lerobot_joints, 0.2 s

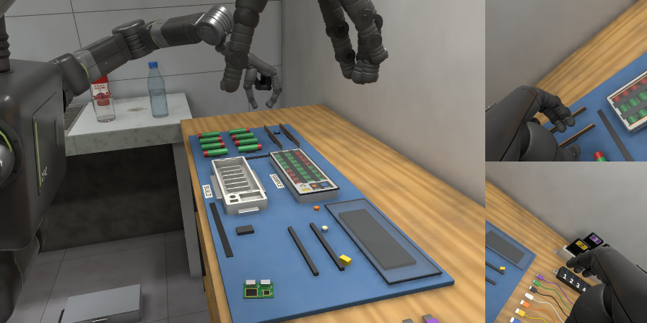R joints 150 66 -92 102 -83 97 -144, 445 -339 339, 0 0 -100, 100 0 0, 96, tips 15 -12 123, 21 106 124, 4 106 125, -13 107 122, -28 104 102. L joints 120 55 -96 106 75 -73 53, 565 246 146, -1 0 -100, -100 0 1, 23, tips 15 -28 124, 23 -66 125, 6 -66 125, -10 -40 66, -21 -39 60. Torso joints 168. Base. Camera 330 -665 407, 17 90 -41, 98 -21 -5
{"right_j1.pos": 149.6, "right_j2.pos": 66.4, "right_j3.pos": -92.4, "right_j4.pos": 102.5, "right_j5.pos": -83.4, "right_j6.pos": 97.3, "right_j7.pos": -143.6, "right_grip.pos": 100, "right_thumb_x.pos": 15.0, "right_thumb_y.pos": -12.0, "right_thumb_z.pos": 123.1, "right_index_x.pos": 21.1, "right_index_y.pos": 105.6, "right_index_z.pos": 124.2, "right_middle_x.pos": 4.0, "right_middle_y.pos": 106.3, "right_middle_z.pos": 125.3, "right_ring_x.pos": -12.5, "right_ring_y.pos": 106.7, "right_ring_z.pos": 121.6, "right_little_x.pos": -28.1, "right_little_y.pos": 104.3, "right_little_z.pos": 102.2, "left_j1.pos": 120.4, "left_j2.pos": 55.1, "left_j3.pos": -96.5, "left_j4.pos": 105.6, "left_j5.pos": 74.7, "left_j6.pos": -73.3, "left_j7.pos": 53.2, "left_grip.pos": 24, "left_thumb_x.pos": 15.2, "left_thumb_y.pos": -27.8, "left_thumb_z.pos": 123.9, "left_index_x.pos": 23.4, "left_index_y.pos": -65.9, "left_index_z.pos": 124.8, "left_middle_x.pos": 6.0, "left_middle_y.pos": -66.1, "left_middle_z.pos": 124.8, "left_ring_x.pos": -9.9, "left_ring_y.pos": -40.1, "left_ring_z.pos": 66.4, "left_little_x.pos": -21.4, "left_little_y.pos": -38.9, "left_little_z.pos": 59.9, "t1.pos": 168.5, "forward.pos": 0.0, "left.pos": 0.0, "turn_left.pos": 0.0}

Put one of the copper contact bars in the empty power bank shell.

{"right_j1.pos": 149.6, "right_j2.pos": 66.4, "right_j3.pos": -92.4, "right_j4.pos": 102.4, "right_j5.pos": -83.4, "right_j6.pos": 97.4, "right_j7.pos": -143.6, "right_grip.pos": 100, "right_thumb_x.pos": 14.9, "right_thumb_y.pos": -12.0, "right_thumb_z.pos": 123.1, "right_index_x.pos": 21.1, "right_index_y.pos": 105.6, "right_index_z.pos": 124.3, "right_middle_x.pos": 3.9, "right_middle_y.pos": 106.3, "right_middle_z.pos": 125.3, "right_ring_x.pos": -12.6, "right_ring_y.pos": 106.7, "right_ring_z.pos": 121.6, "right_little_x.pos": -28.2, "right_little_y.pos": 104.3, "right_little_z.pos": 102.2, "left_j1.pos": 116.4, "left_j2.pos": 57.5, "left_j3.pos": -97.2, "left_j4.pos": 101.3, "left_j5.pos": 72.9, "left_j6.pos": -68.1, "left_j7.pos": 47.9, "left_grip.pos": 26, "left_thumb_x.pos": 15.2, "left_thumb_y.pos": -26.9, "left_thumb_z.pos": 124.0, "left_index_x.pos": 23.3, "left_index_y.pos": -66.6, "left_index_z.pos": 124.9, "left_middle_x.pos": 6.0, "left_middle_y.pos": -66.7, "left_middle_z.pos": 125.0, "left_ring_x.pos": -9.9, "left_ring_y.pos": -40.1, "left_ring_z.pos": 66.7, "left_little_x.pos": -21.3, "left_little_y.pos": -38.9, "left_little_z.pos": 60.2, "t1.pos": 168.5, "forward.pos": 0.0, "left.pos": 0.0, "turn_left.pos": 0.0}
